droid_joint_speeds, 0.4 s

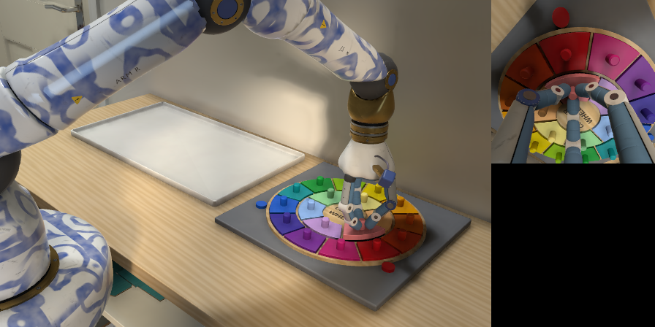R joints 33 53 19 73 -23 59 -118, 583 -235 48, -4 -8 -100, -34 94 -6, 9, tips 0 -12 146, 10 6 146, -11 7 146. Torso joints 526. Base. Camera -146 -610 543, 67 59 -44, 67 -74 3

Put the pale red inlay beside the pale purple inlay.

[0.16, 0.02, 0.11, 0.04, 0.11, -0.09, -0.15, 0.91, 0.000, -0.023, 0.008, 0.027, 0.014, 0.011, -0.023, 0.015, 0.013, 0.000, 0.000, 0.000, 0.000]
